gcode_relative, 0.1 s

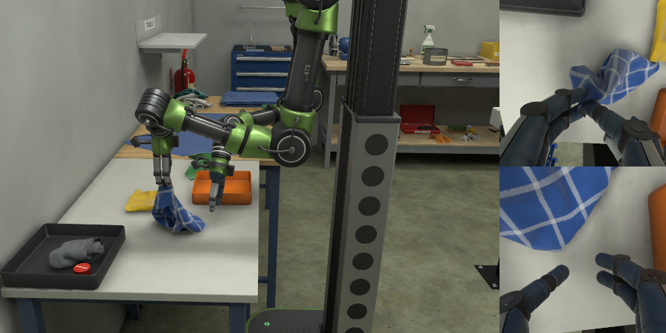R 334 36 61, 15 0 -99, -9 -100 -1, 30, tips 0 -24 145, 12 23 147, -12 23 147. L 455 149 183, 0 0 -100, -5 -100 0, 0, tips 0 6 146, 12 -4 148, -12 -4 147. Base. Camera 221 1305 686, 0 -93 -37, -100 -1 1

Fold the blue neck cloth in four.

T1 G91 G1 X-4.6 Y-3.6 Z4.6 A0.0 B-0.4 C0.0 S30.2
T2 G91 G1 X-4.8 Y-7.1 Z8.0 A0.1 B-0.1 C0.6 S0.0
